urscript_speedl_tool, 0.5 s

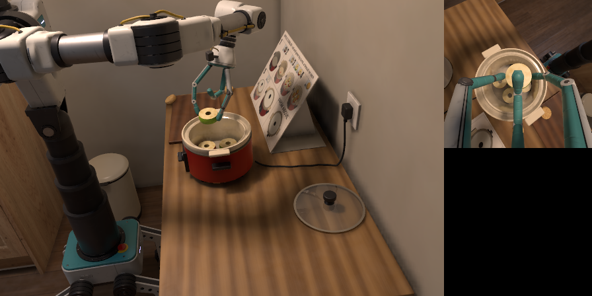R -83 613 1033, -27 90 -35, -55 16 82, 69, tips 0 -38 200, 34 22 201, 38 -22 122. Camera 807, -5 58 81, 100 9 0

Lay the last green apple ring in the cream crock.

speedl(in_tool([-0.050, -0.004, 0.195, 0.03, 0.10, 0.26]), a=5)
rq_move(176)
set_thumb([0.000, 0.000, 0.000])
set_index([0.000, 0.000, 0.000])
set_middle([0.000, 0.000, 0.000])
